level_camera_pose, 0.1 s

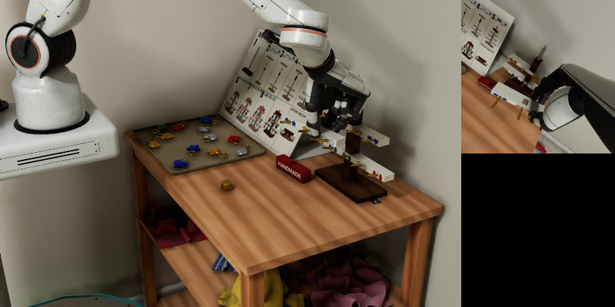R 203 505 1232, -10 99 13, 80 0 60, 24, tips 21 44 177, 34 89 178, 9 89 178, -15 61 79, -31 59 72. Camera 726, -1 42 91, 100 1 0
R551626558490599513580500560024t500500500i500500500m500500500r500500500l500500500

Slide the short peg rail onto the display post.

R559617566491599514582500557009t504525492i498485495m499488495r500501500l501500500
